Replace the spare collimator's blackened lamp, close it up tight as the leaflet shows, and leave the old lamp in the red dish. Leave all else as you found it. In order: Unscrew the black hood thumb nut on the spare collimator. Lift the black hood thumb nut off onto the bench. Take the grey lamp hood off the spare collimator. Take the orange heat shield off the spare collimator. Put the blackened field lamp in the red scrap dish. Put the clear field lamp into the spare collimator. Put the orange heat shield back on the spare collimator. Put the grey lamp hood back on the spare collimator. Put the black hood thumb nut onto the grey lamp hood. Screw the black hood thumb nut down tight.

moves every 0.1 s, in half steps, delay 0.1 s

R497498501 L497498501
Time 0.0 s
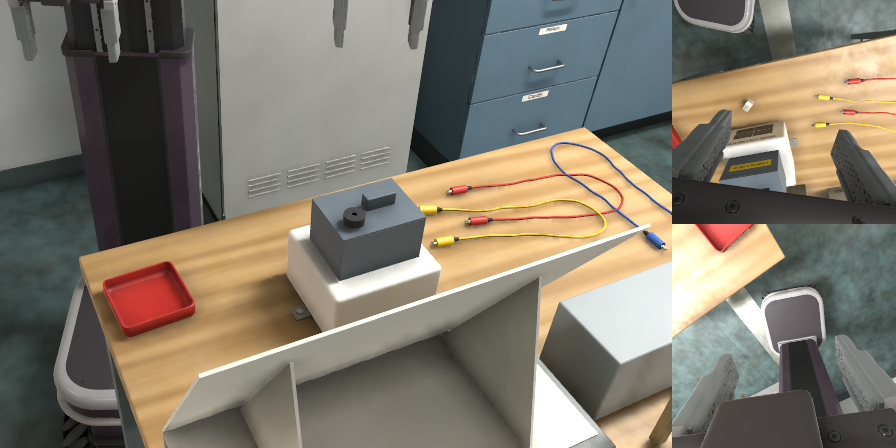C540 R423622479500600499400500493094e395510513 L521623501499600500600501508094e492508527

R487498502 L496500488500508500500
R470498500 L495504466500520500500
R448500498 L492508438498538499500
R429500496 L489512411498552499460
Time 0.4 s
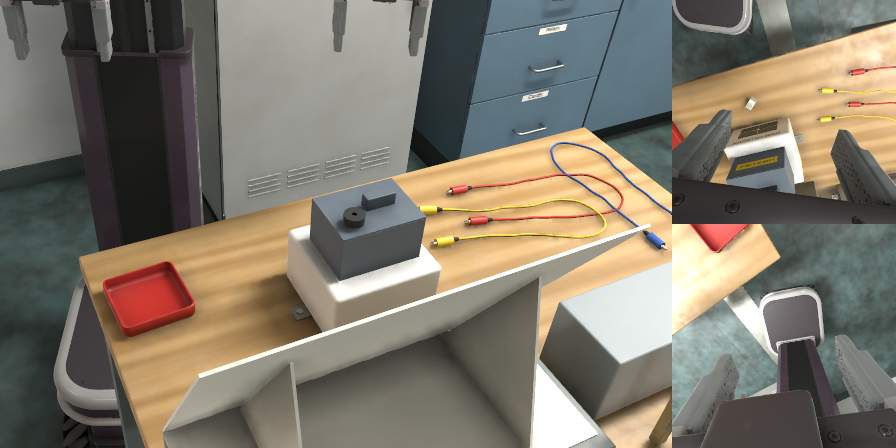C540 R419622479500600499400500493094e394510513 L521623496499600500600501498094e492509525

R419498495 L487514393501562498460
R419498495 L486516385499568497475
R429498496 L487516383498570499500
R448498498 L488518383497570501500
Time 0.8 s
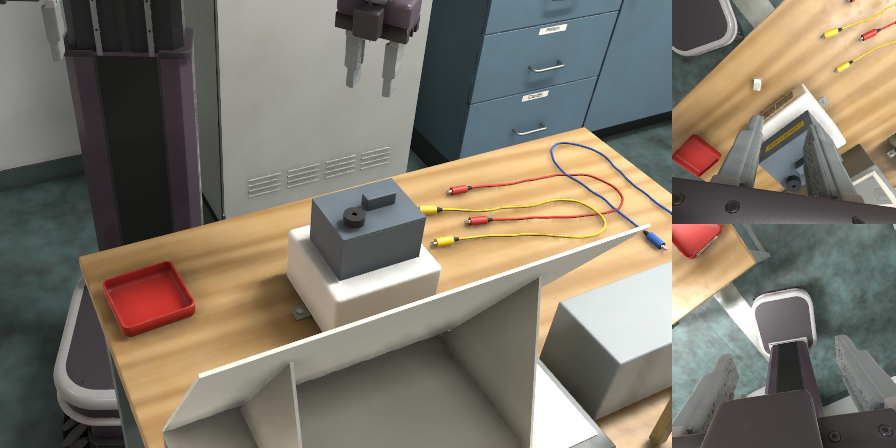C540 R403622477501600500400501493094e386507512 L518627473500600501589500454039e492516513

R468498501 L490516386497568501500
L490516386498568499500
L490516397498566499500
R497498501502500501500 L490516416496564499500
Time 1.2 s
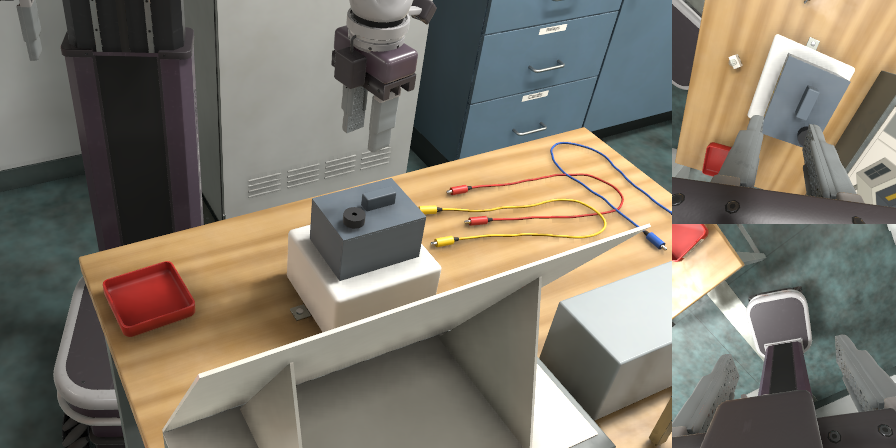C540 R398622477500600499400500493094e382507513 L516631449500600501557501418039e492528499

L491522442496554499500
L495528466498540499500
L498526487498524499500
L499512496
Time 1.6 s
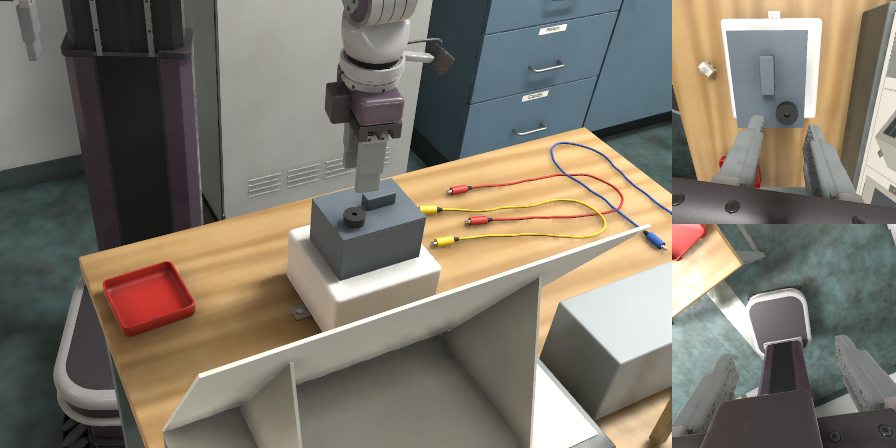C540 R398622477500600500400500493094e382507512 L515636438500600501525501403039e491539490

hold
hold
hold
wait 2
R497498503 L496496505
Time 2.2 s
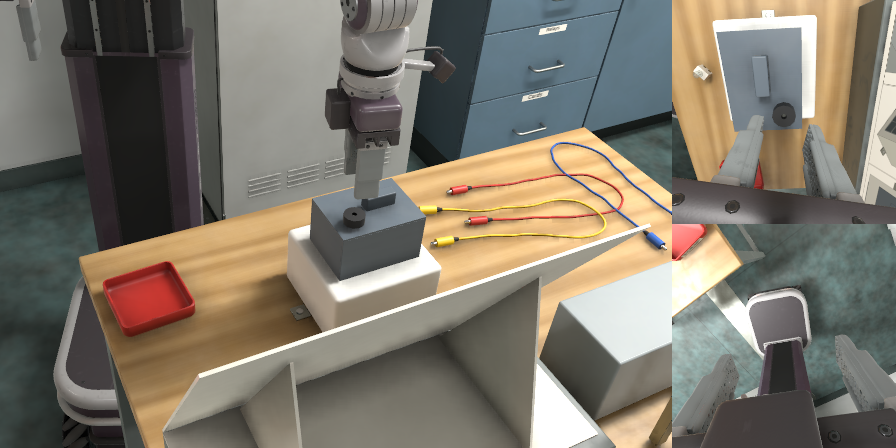C540 R398622477500600500400500493094e382507512 L515637438500600500523500403039e491540490

R496498505
hold
hold
hold
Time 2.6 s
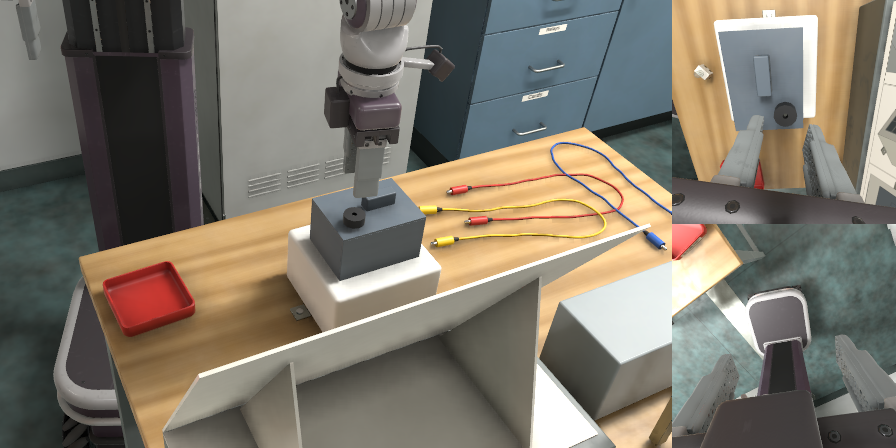C540 R398622477500600500400500493094e382507513 L515637438500600500523500403039e491540490

L496516499
L492536497
L492546497
L496542501
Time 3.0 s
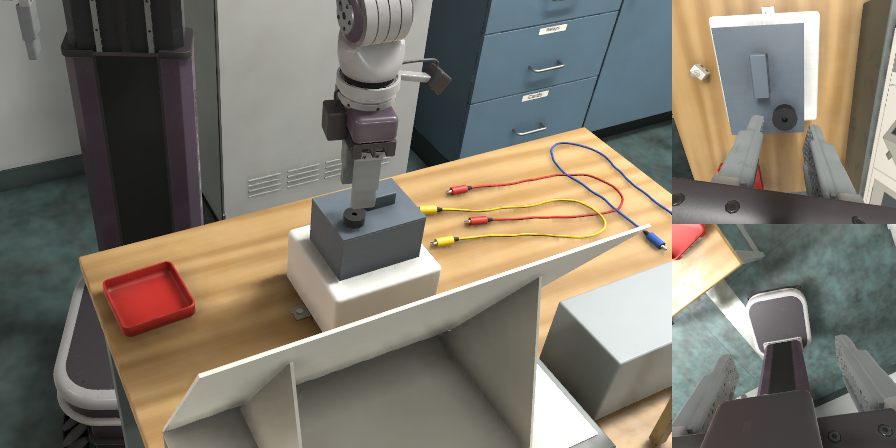C540 R398622477500600500400500493094e382507513 L514642437500600500523500403039e491542489

L497534501
L497526503
L497520501
L497514501
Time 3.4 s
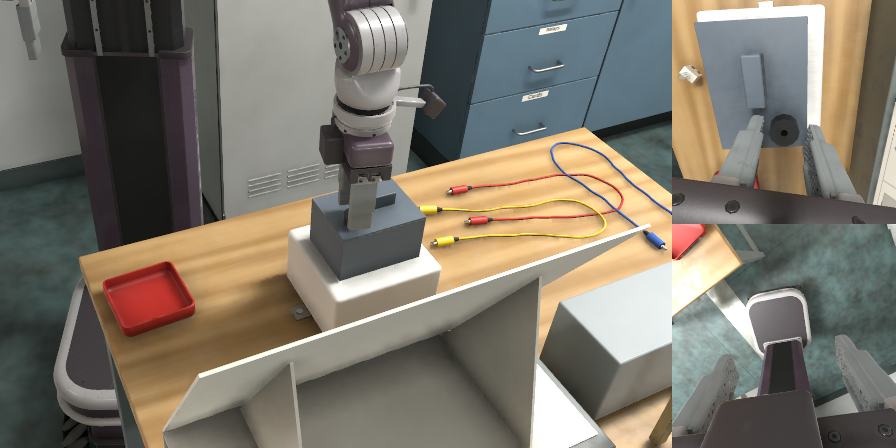C540 R398622477500600500400500493094e382506513 L514649437500600500523500403039e492548487

L499506502
L499500502
hold
hold
L497496501500500500461
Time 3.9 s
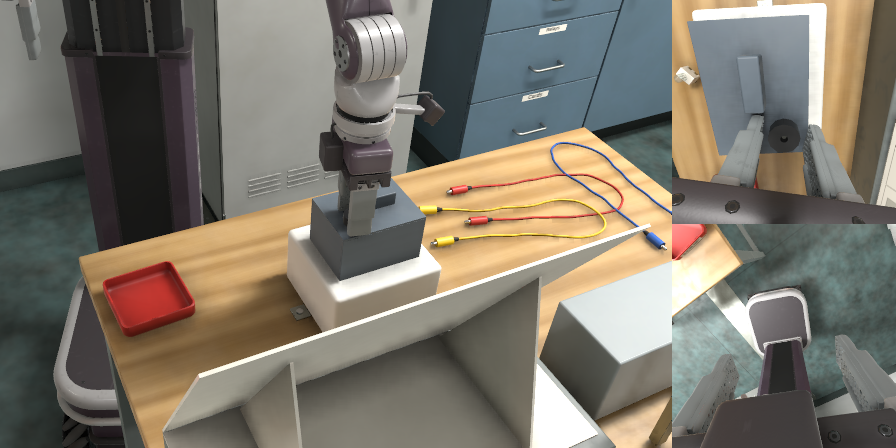C540 R398622477500600500400500493094e382507513 L514651437500600500523500403039e492549487

hold
L497498503
hold
L497498503500492500500
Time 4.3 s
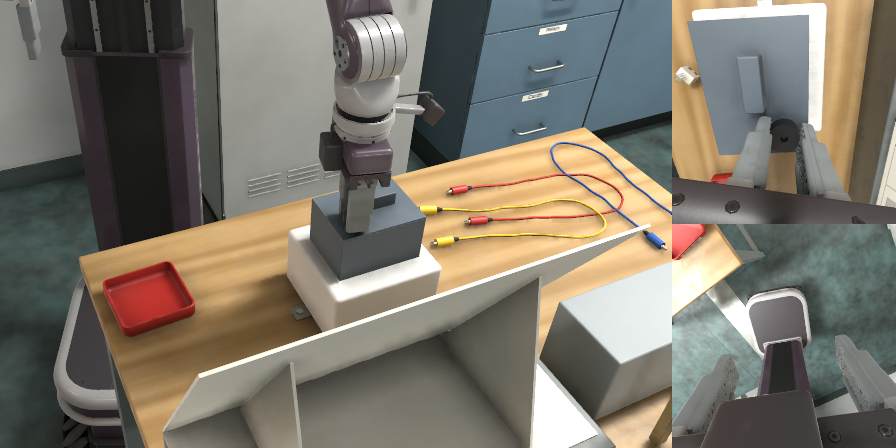C540 R398622477500600500400500493094e382507513 L514651437500600500523500403026e492549487

L497498503499454502500
L497498503499412502500
L497498503500388500500
L497498503500386500500
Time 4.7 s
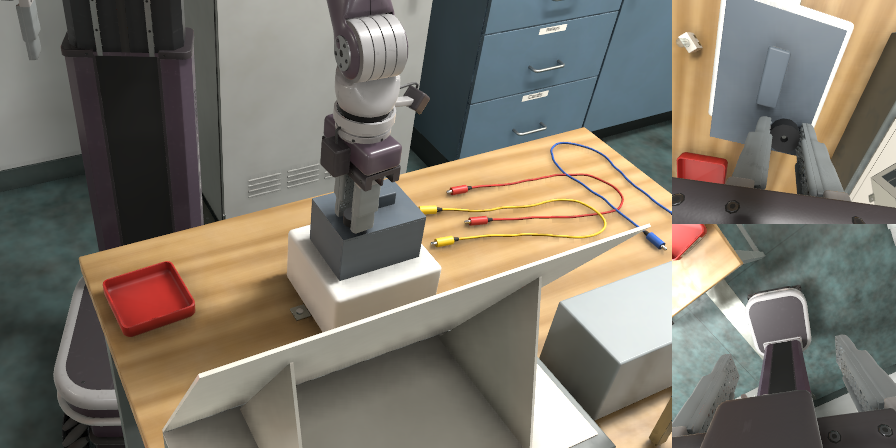C540 R398622477500600500400500493094e382506513 L514651437500600500561500421026e492549487

L497498503500384500500
L497498503500384500500
L497498503498386499500
L497498503498384499500
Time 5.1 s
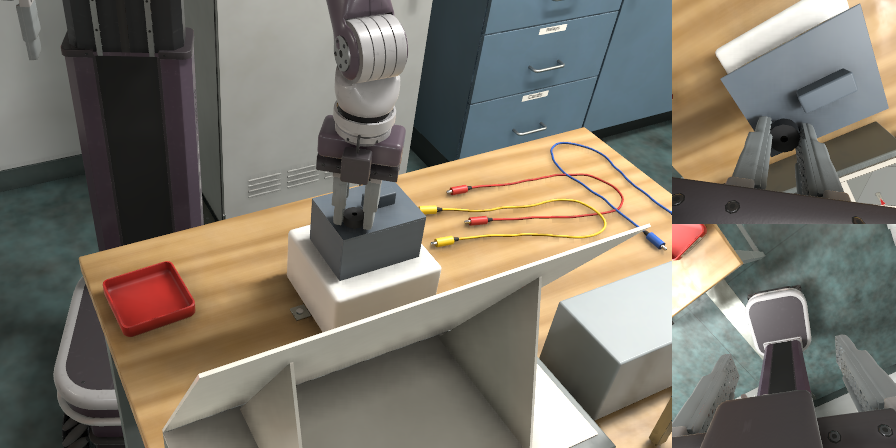C540 R398622477500600500400500493094e382506513 L514651437500600500600500492026e492550487

L497498503500384500500
L497498503500386500500
L497498503500386500500
L497498503500384500500
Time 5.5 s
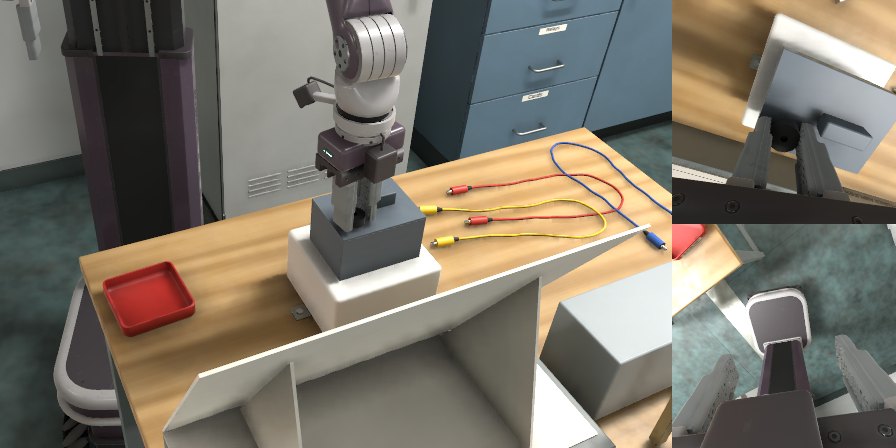C540 R398622477500600500400500493094e382506513 L514651437500600500573500569026e492549487

L497498503497384501500
L497498503498384499500
L497498503498384499500
L497498503498384499500
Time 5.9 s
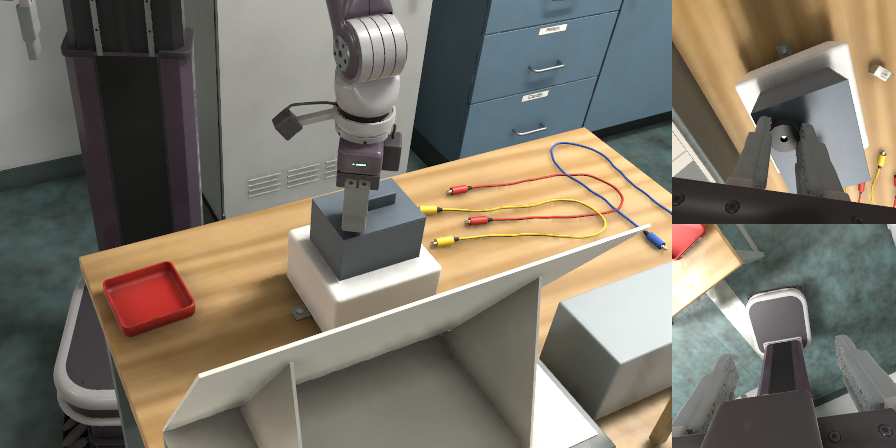C540 R398622477500600500400500493094e382506513 L514651437501600500497500600026e492550487

L497498503497384501500
L497498503497384501500
L497498503498386499500
L497498503500386500500
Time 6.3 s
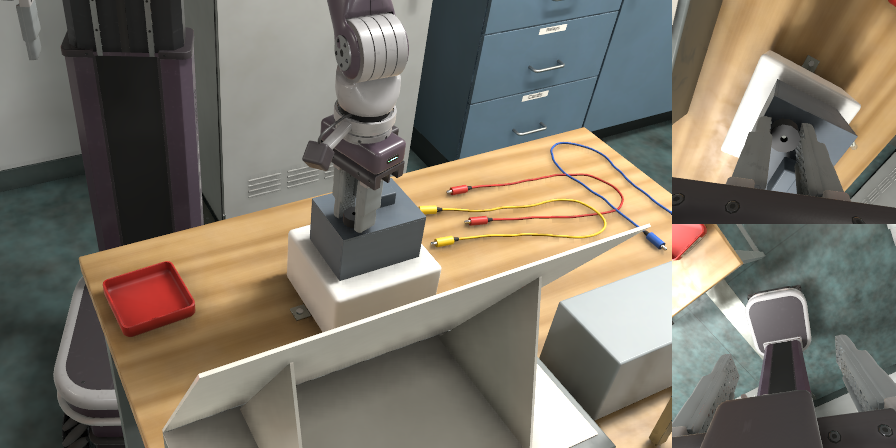C540 R398622477500600500400500493094e382506513 L514651437500600500424500565026e492550487

L497498501500398500500
L497498501500414500500
L497498501500438500500
L497498501500460500510
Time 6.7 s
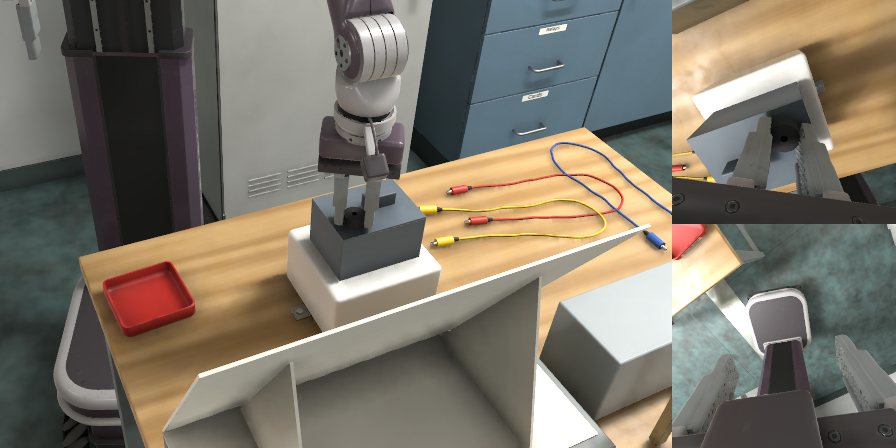C540 R398622477500600500400500493094e382506513 L514651437500600500400500502026e492550487

L497498501500482500507
hold
hold
L497498503
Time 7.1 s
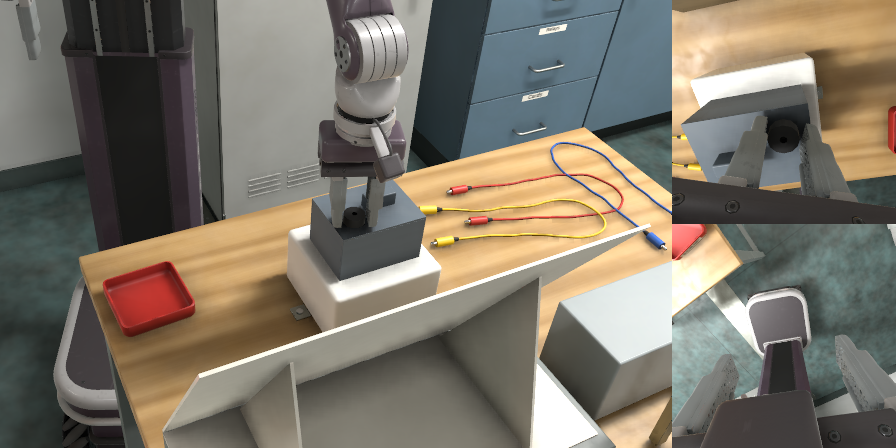C540 R398622477500600500400500493094e382507513 L514651437500600501401500490033e492550487

hold
hold
hold
L499498502500548500500
L499498502500596500500
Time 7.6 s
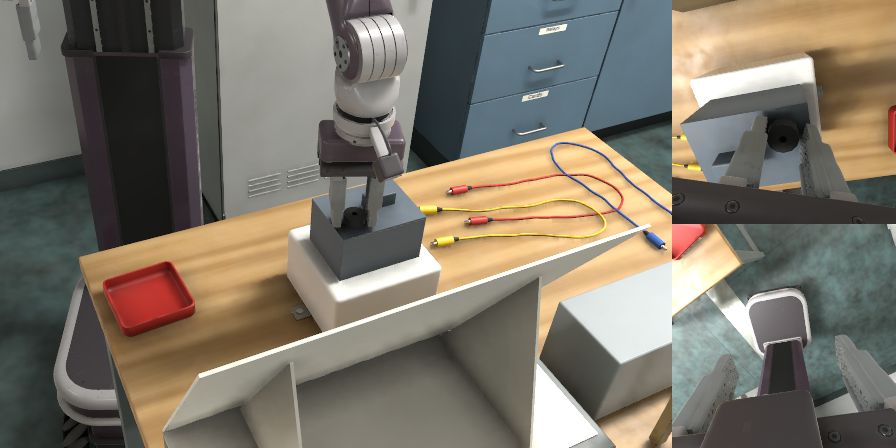C540 R398622477500600500400500493094e382506513 L514651437500600501401500490033e492550487

L497498501500618500500
L497496501500620500500
L497496503500620500500
L499498504500620500500
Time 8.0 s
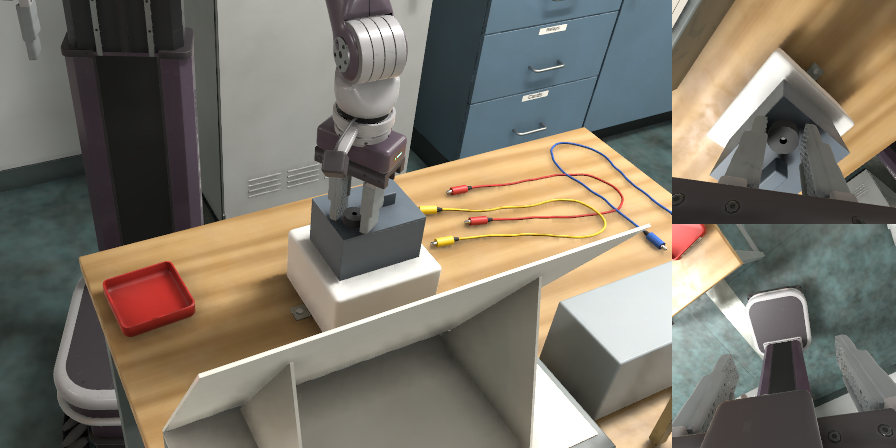C540 R398622477500600500400500493094e382507513 L514651437500600500421500562033e492550487

L499498502500620500500
L499496502500620500500
L497498501500620500500
L497498503500618500500
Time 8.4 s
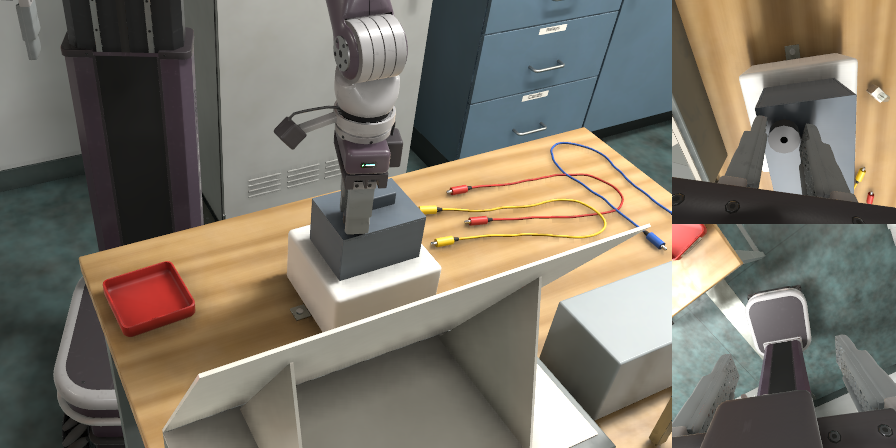C540 R398622477500600500400500493094e382507513 L514651437500600500497500600033e492550487

L497498503501618498500
L499496502501620498500
L497496501502622501500
L497498501502620501500
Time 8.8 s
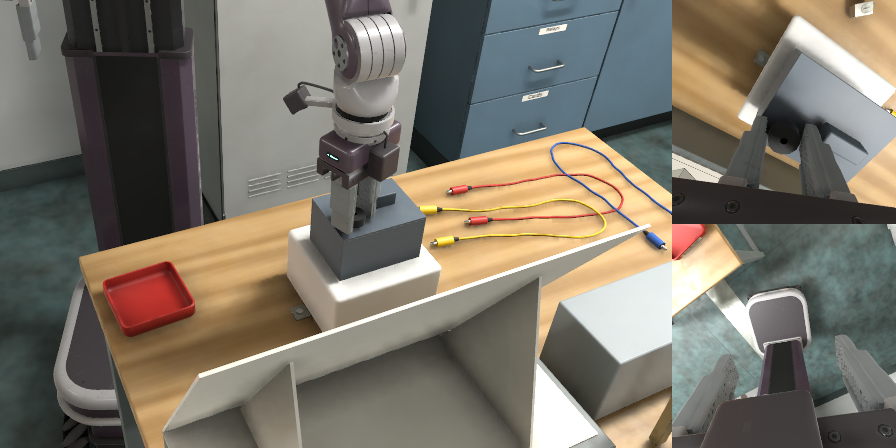C540 R398622477500600500400500493094e382507513 L514651437500600500574500567033e492550487

L497498501500620500500
L499498502500620500500
L499498504501620498500
L497498503501620498500
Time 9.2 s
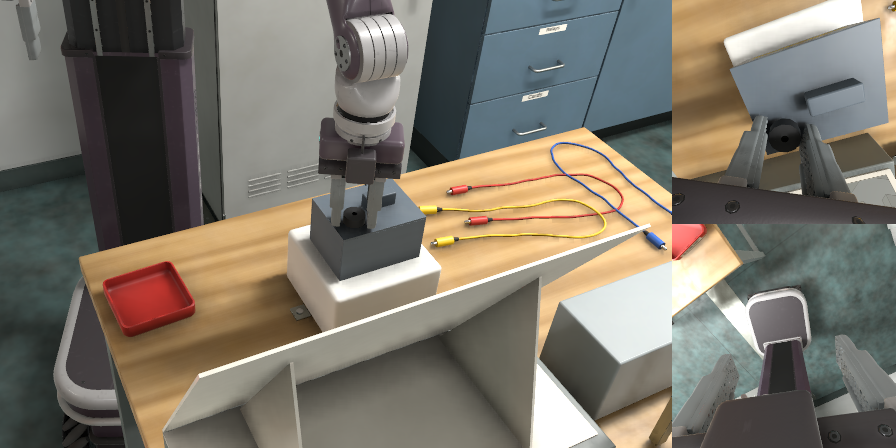C540 R398622477500600500400500493094e382507513 L514651437500600500599500487033e492550487

L497496503500620500500
L497496501500620500500
L499498502500620500500
L499498502500620500500
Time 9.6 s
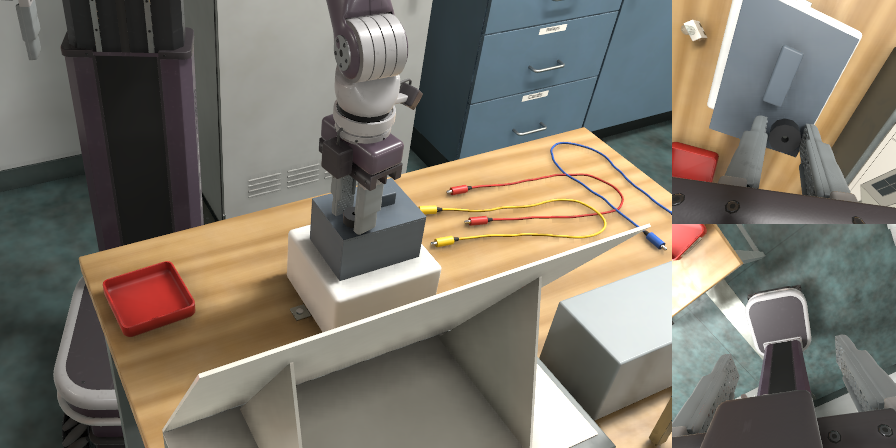C540 R398622477500600500400500493094e382507513 L514651437500600500554500416033e492550487

L499498502500620500500
L497498501500616500500
Re500500500 L497498503500606500500e500494494
L497498503498590499500
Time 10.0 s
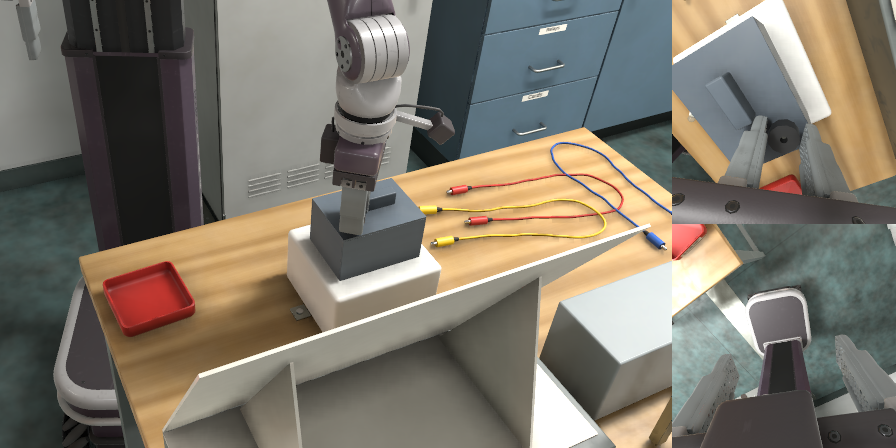C540 R398622477500600500400500493094e382507513 L514651437499600500471500404033e492550487

L497498501498564499500
L499498502500540500467
L499496502500518500500
L497496501
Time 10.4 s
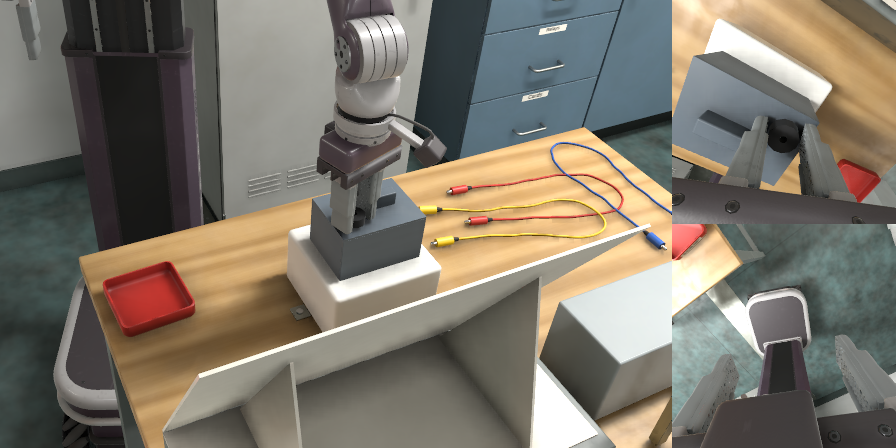C540 R398622477500600500400500493094e382507513 L514651437499600500429500430026e493549486

hold
L497496501500492500500
L497496501498452499500
L497496501498408499500
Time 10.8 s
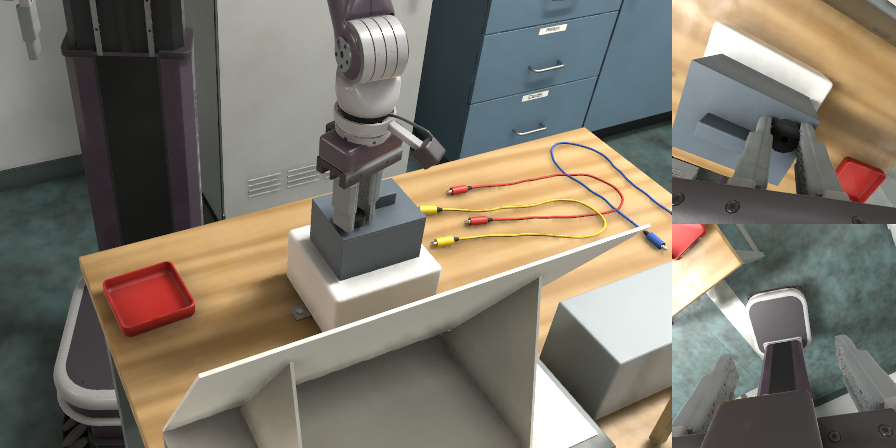C540 R398622477500600500400500493094e382507513 L514651437499600500428500430025e492549486

L497496501498386499500
L497496501500380500500
L497496501498378499500
L497496501498380499500
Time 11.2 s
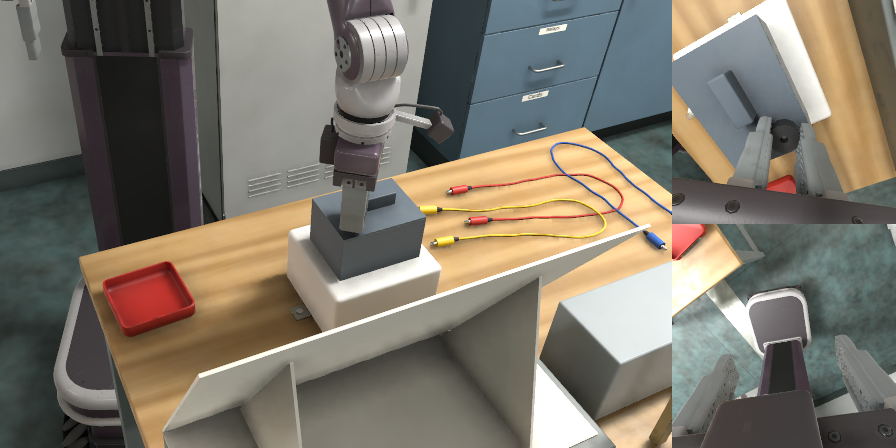C540 R398622477500600500400500493094e382507513 L514651437499600500495500400025e492549486

L497496501498382499500
L499496504498382499500
L499496504498380499500
L497496503500378500500
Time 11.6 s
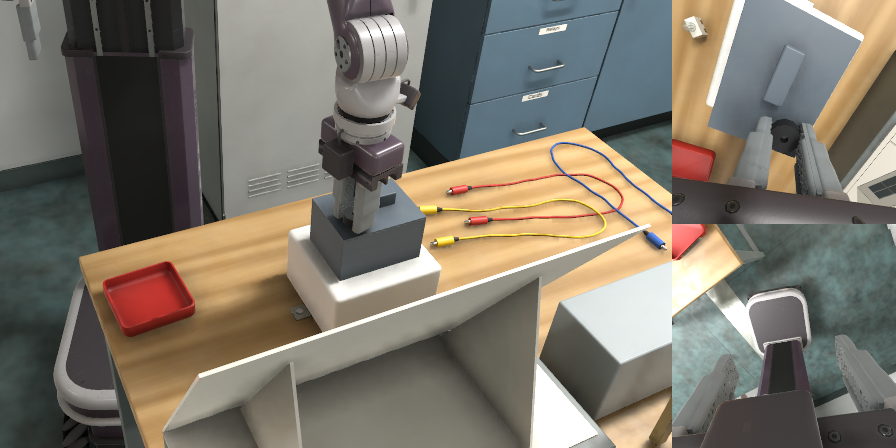C540 R398622477500600500400500493094e382507513 L514651437500600500573500431025e492549486

L497496503500380500500
L497496503500380500500
L497496503500380500500
L497496503500380500500
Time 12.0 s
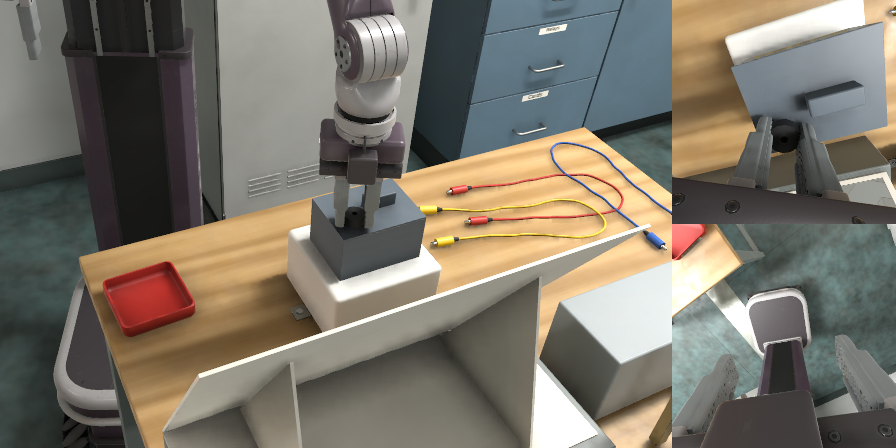C540 R398622477500600500400500493094e382507513 L514651437500600500599500512025e492549486

L497496503500380500500
L497498503500380500500
L497498503498380499500
L497498503498380499500
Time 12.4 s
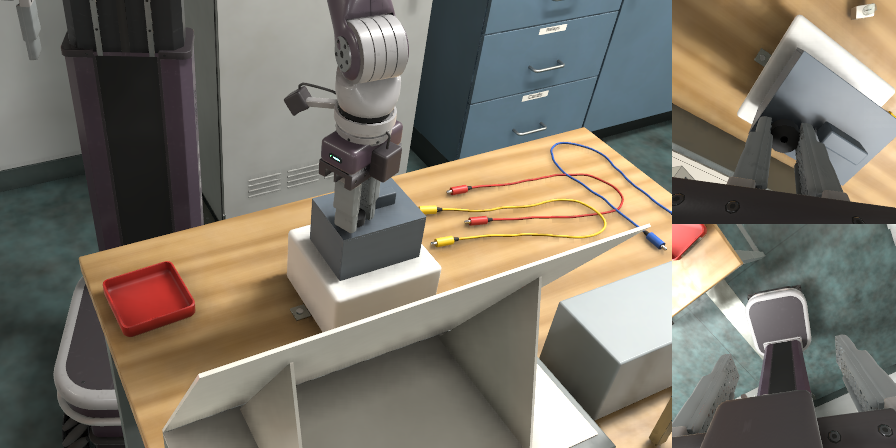C540 R398622477500600500400500493094e382507513 L515651437500600500555500583025e492550486

L495498502500380500500
L495498502498380499500
L495498502498380499500
L495498502498380499500
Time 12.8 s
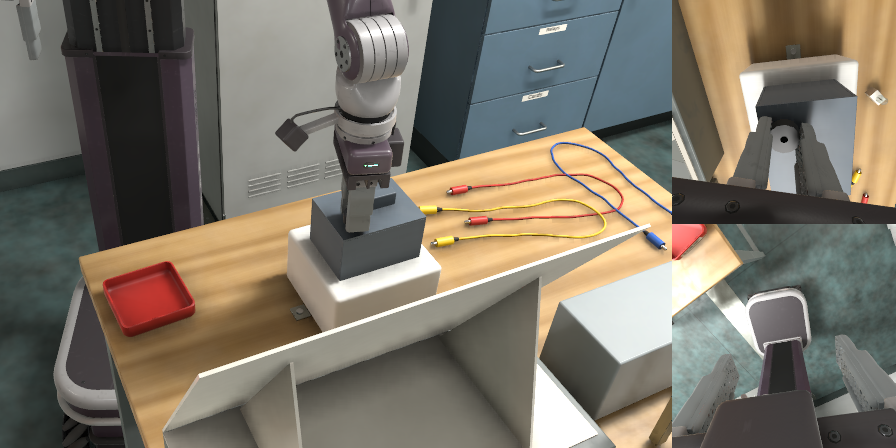C540 R398622477500600500400500493094e382507513 L515651437500600500472500596025e492550487

L495498502498380499500
L496498501498382499500
L496498501498394499500
L496498501498412499500
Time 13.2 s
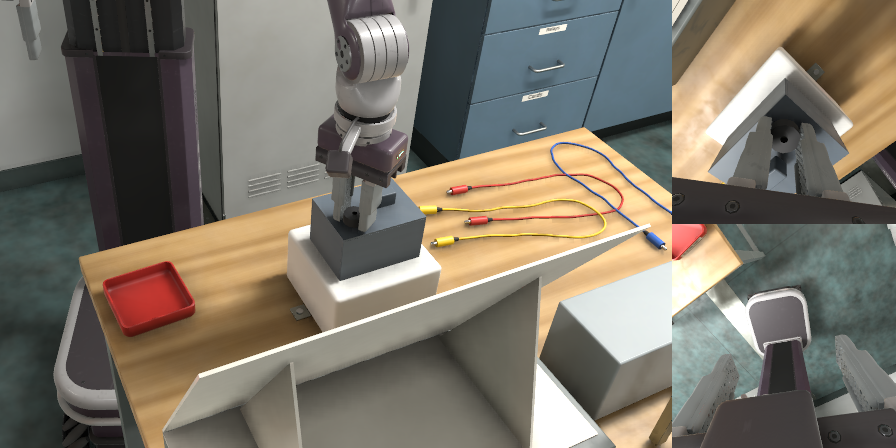C540 R398622477500600500400500493094e382507513 L514651437500600501409499541025e492550487

L497498501498436499500
L497498501498458499510
L497498501498480499508
hold
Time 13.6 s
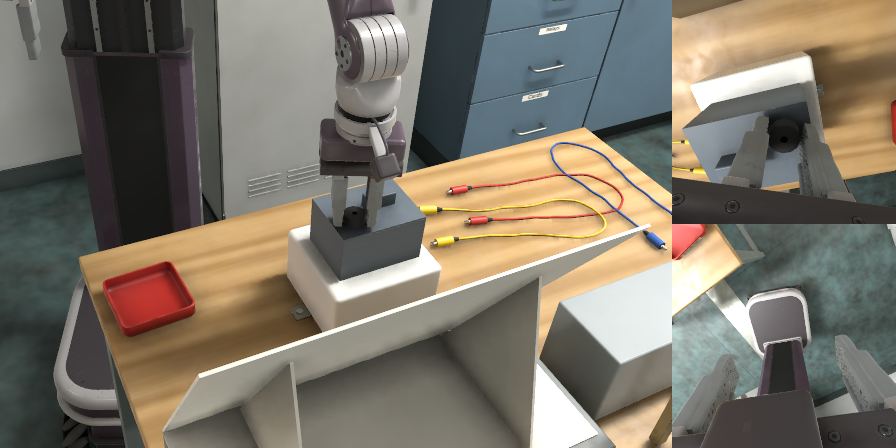C540 R398622477500600500400500493094e382507513 L514651437499600500400500492035e492550487

L497496501500500500500
hold
hold
hold
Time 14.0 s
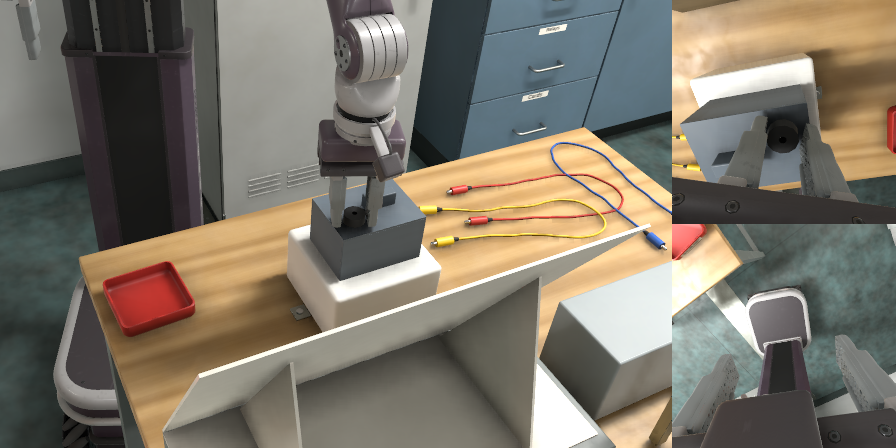C540 R398622477500600500400500493094e382507513 L514651437499600500401499490033e492550487

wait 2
L499498504500548500500
L499498504501596498500
L499498502501620498500
L497498501500620500500
